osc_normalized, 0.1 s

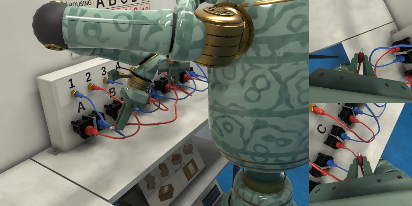R 381 -85 190, 30 -40 -87, -80 -60 -1, 15. L 350 244 165, 29 40 -87, 81 -59 0, 15. Base. Camera -207 780 554, 57 -72 -40, -80 -60 -6

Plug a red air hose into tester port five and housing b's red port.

[0.085, -0.007, 0.089, 0.000, 0.002, 0.115, 0.99, 0.040, -0.112, 0.054, -0.002, -0.003, -0.116, 1.00, 0.000, 0.000, 0.000]
